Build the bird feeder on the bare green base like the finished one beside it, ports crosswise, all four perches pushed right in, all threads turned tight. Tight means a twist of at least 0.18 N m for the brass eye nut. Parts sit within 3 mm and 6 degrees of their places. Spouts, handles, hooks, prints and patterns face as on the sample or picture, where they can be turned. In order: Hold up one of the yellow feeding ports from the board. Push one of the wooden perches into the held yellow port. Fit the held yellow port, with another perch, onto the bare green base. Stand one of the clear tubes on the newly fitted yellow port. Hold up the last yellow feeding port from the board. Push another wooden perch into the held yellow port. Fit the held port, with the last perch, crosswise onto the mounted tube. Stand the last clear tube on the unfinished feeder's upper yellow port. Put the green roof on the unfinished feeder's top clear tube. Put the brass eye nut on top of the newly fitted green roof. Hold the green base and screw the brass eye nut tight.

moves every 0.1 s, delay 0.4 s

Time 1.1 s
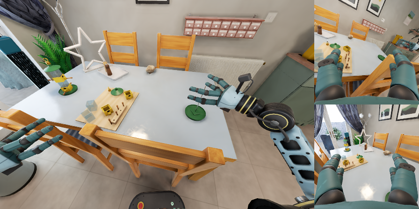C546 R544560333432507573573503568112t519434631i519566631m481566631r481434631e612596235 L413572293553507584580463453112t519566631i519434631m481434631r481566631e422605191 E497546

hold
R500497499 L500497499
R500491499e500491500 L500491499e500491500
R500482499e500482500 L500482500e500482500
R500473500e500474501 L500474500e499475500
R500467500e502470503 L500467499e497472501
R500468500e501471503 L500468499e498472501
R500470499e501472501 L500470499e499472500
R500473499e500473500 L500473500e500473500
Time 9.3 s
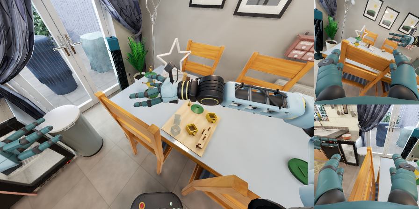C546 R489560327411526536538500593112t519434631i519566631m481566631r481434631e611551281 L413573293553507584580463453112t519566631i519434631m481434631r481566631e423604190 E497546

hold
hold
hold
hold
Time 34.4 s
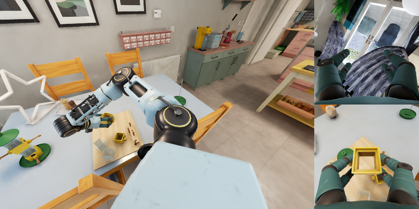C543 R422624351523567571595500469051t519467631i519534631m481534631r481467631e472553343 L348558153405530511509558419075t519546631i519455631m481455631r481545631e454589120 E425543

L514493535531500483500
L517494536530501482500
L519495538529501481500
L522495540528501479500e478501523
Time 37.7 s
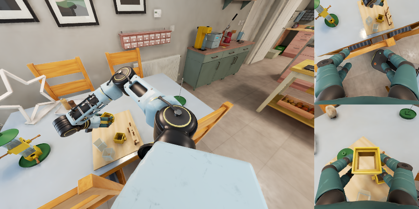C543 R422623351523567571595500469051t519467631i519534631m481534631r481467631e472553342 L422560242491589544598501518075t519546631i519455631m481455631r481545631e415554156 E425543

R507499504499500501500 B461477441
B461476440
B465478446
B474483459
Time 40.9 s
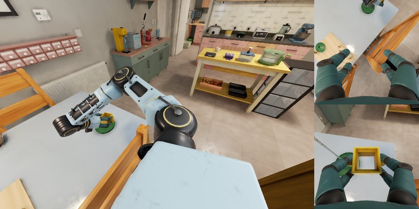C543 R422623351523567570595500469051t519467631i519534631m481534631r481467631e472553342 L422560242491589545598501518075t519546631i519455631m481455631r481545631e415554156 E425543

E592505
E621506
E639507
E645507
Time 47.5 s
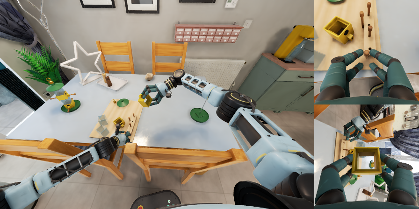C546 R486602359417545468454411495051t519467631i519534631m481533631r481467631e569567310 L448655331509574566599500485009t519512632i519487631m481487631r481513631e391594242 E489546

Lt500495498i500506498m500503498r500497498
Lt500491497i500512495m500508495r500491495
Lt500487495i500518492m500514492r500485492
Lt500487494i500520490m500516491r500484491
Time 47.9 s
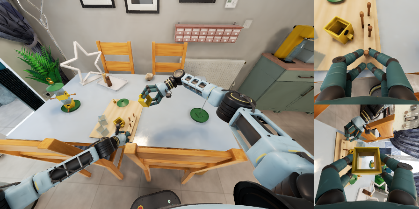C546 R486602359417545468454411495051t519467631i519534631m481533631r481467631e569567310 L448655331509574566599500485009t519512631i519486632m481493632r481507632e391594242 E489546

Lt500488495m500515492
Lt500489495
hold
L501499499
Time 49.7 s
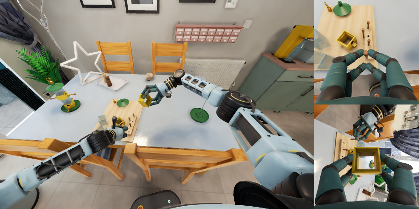C546 R486602359417545468454411495051t519467631i519534631m481533631r481467631e569567310 L448638331509574566599500485005t519509631i519488631m481494630r481505630e387588243 E489546

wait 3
L500500499
hold
hold
L500491499
L500481499
L501466500500500499500
L501454502500500498500
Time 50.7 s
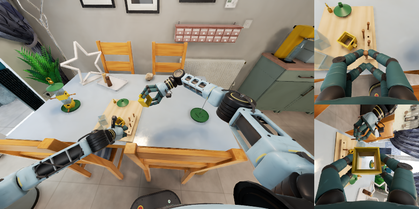C546 R486602359417545468454411495051t519467631i519534631m481533631r481467631e569567310 L448638331509574566599500485005t519509631i519488631m481494630r481505630e387588243 E489546

L503442504500500497500
L504434506500500496500e495480514
L506430508500500494500e496478517
L507429511501500492500
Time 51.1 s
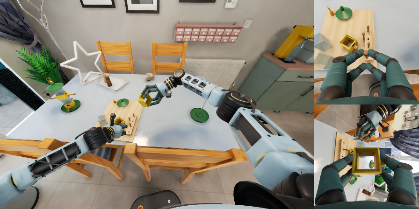C546 R486602359417545468454411495051t519467631i519534631m481533631r481467631e569567310 L448629331510574566599499486005t519509631i519488631m481494630r481505630e386585243 E489546

L509431514501500490500
L511434517501500489500
L514440519501500487500
L515446520502500486500
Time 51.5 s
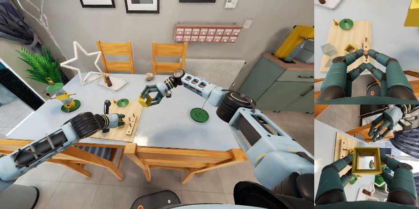C546 R486602359417545468454411495051t519467631i519534631m481533631r481467631e569567310 L450607334514573566599493486005t519509631i519488631m481494630r481505630e385579248 E489546

L517453521502500485500e511492522
L519460522502500485500
L521470523502500485500
L524480523502500485500
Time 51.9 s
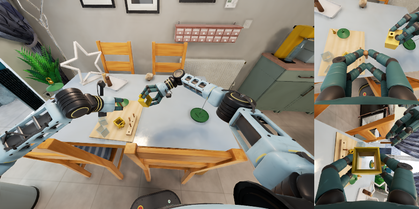C546 R486602359417545468454411495051t519467631i519534631m481533631r481467631e569567310 L454587340524570567597480486005t519509631i519488631m481494630r481505630e387575256 E489546

L525494521502500486500
L525506517502500489500
L521514511502500492500
L517516505
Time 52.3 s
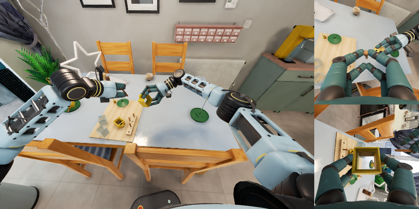C546 R486602359417545468454411495051t519467631i519534631m481533631r481467631e569567310 L462576349537563568592463485005t519509631i519488631m481494630r481505630e392574263 E489546

L510512501
L505507500
L502503499
hold
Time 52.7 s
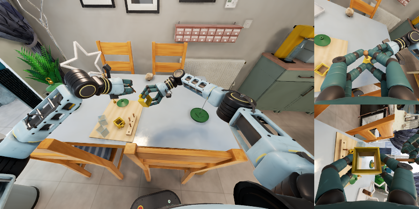C546 R486602359417545468454411495051t519467631i519534631m481533631r481467631e569567310 L468579353542559569588455485005t519509631i519488631m481494630r481505630e396578265 E489546

hold
hold
L501500499500499501500t500482491i500532481m500526483r500475483
L503502500500499502500t500472483i500543466m500537469r500463469
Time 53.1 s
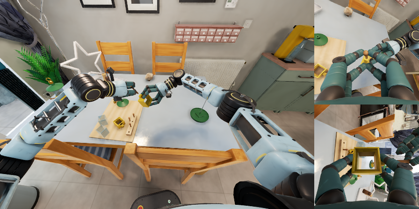C546 R486602359417545468454411495051t519467631i519534631m481533631r481467631e569567310 L469581353542558569588455485005t519509631i519488631m481494630r481505630e397579265 E489546

L504503500501499503500t500470480i500545461m500539464r500461464
L504503501501499503500t500472482i500542465m500537468r500463468
L504504500t500482489i500528480m500531477r500469477
L504505500501500502500t500484491i500524484m500528481r500472481
L505507499t500481488i500528480m500532477r500469476
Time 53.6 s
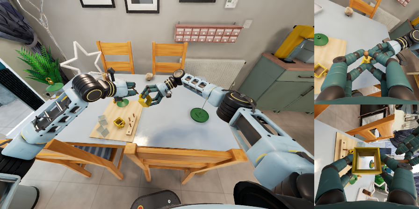C546 R486602359417545468454411495051t519467631i519534631m481533631r481467631e569567310 L470582354541559570589456485000t519504628i519496628m481495629r481504630e397579266 E489546

L505508499t500500503i500499503m500501502r500500502
L504508499500500500500t500500502i500500502r500500501
L504507499i500502502
L504507499t500495498i500508497m500509496r500490496
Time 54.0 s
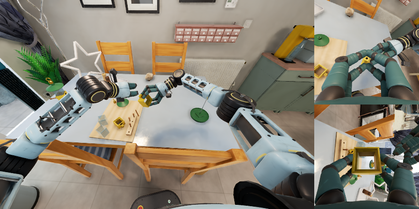C546 R486602359417545468454411495051t519467631i519534631m481533631r481467631e569567310 L471583354539559570590459485000t519504629i519495629m481495630r481504630e398580266 E489546

L504507499t500496498i500507497m500507497r500492497
Li500506497r500493497
hold
Lm500506497
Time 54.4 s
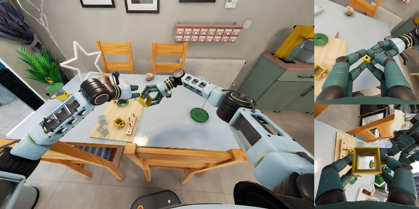C546 R486602359417545468454411495051t519467631i519534631m481533631r481467631e569567310 L473586354539559570590459485000t519506631i519493632m481494632r481506632e399581266 E489546

hold
Li500505497r500494497
Lt500500499i500502498m500502498r500498498
Lt500508500i500494499m500494499r500507499
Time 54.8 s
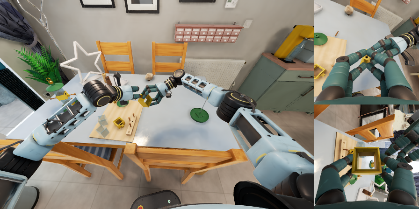C546 R486602359417545468454411495051t519467631i519534631m481533631r481467631e569567310 L473587354539559570590459485000t519506631i519493631m481494632r481506631e400582266 E489546

Lt500514500i500487500m500487500r500514500
Lt500513500i500487500m500486500r500514500
Lm500490500
Lr500504500
Lm500499500
L500499499t500499500i500500501
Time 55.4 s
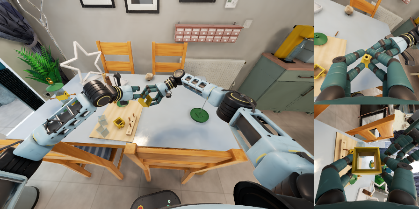C546 R486602359417545468454411495051t519467631i519534631m481533631r481467631e569567310 L473587354539559570590459485017t519517631i519484631m481484631r481516631e400582266 E489546

L497494499t500499500
L494487498i500501500
L491482498
L490480498
L492484498
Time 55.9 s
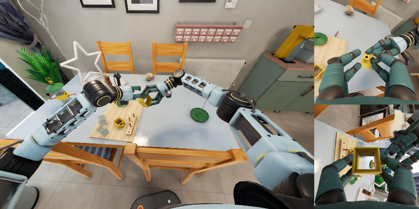C546 R486602359417545468454411495051t519467631i519534631m481533631r481467631e569567310 L473587354539559570590459485024t519520631i519480631m481480631r481520631e399582266 E489546

hold
hold
hold
L500498499
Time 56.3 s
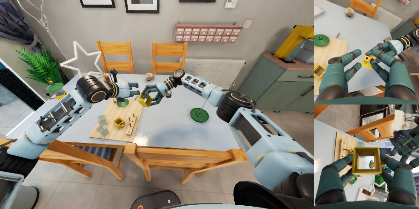C546 R486602359417545468454411495051t519467631i519534631m481533631r481467631e569567310 L470582354539559570590459485023t519520631i519481631m481480631r481520631e398579266 E489546

hold
R502499498 L498497499501501500500
R507499498500500499500 L495492499501503502500
R515499497501500497500 L490489499501507505500
R523498497501500493500 L487489500501512510500
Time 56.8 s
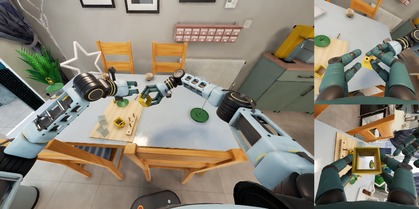C546 R486602359417545468454411495051t519467631i519534631m481533631r481467631e569567310 L470581354539559570590459485023t519520631i519481631m481480631r481520631e398579266 E489546

R529498497502501489500 L485493501501518514500
R532497496502501486500 L486499502502523518500
R531498496502501487500 L486505503502527521500
R527498497501500490500 L487510503502528523500
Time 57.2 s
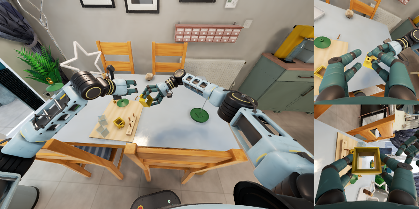C546 R489602359417546468453412495051t519467631i519534631m481533631r481467631e572566309 L468578354540560569590462481023t519520631i519481631m481480631r481520631e396577266 E489546

R520499498500500494500 L489514503502529523500
R512499498 L490516504502529523500
L491518504502529523500
R502499498 L492519504502529523500
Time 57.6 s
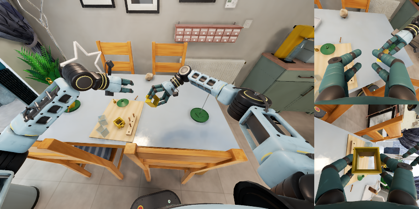C546 R499602359424558470441420494051t519467631i519534631m481533631r481467631e579562308 L463579355544568559588480457023t519520631i519481631m481480631r481520631e395572268 E489546

L492520504502529523500
L493521504502529523500
L493523504502528523500
L493523504502528523500
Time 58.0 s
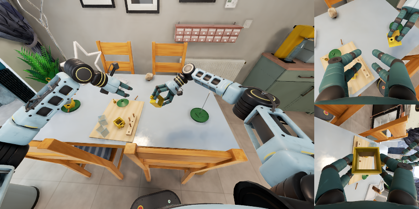C546 R503602358427561470438422494051t519467631i519534631m481533631r481467631e581562308 L460585356542578547572503430023t519520631i519481631m481480631r481520631e398569271 E489546

L494524504502528523500e514491512
L494525503502529523500e514491512
L494526504503529523500
L494527504503529523500
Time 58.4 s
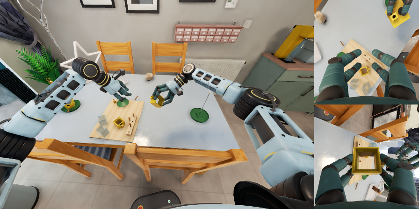C546 R503602358427561470438422494051t519467631i519534631m481533631r481467631e581562308 L457592358534587536543519412023t519520631i519481631m481480631r481520631e402567275 E489546

L494528504502528523500
L494529504502528523500
L495530504502528523500
L495532504502529523500
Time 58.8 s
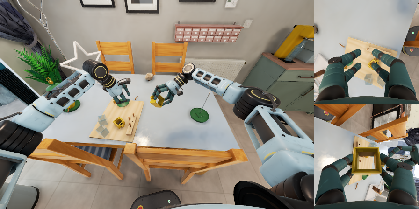C546 R503601358427561470438422494051t519467631i519534631m481533631r481467631e581562308 L455601359522593529506528404023t519520631i519481631m481480631r481520631e406564278 E489546

L495533504502529523500
L495535504502528523500
L494536504503527522500
L495537505503527521500
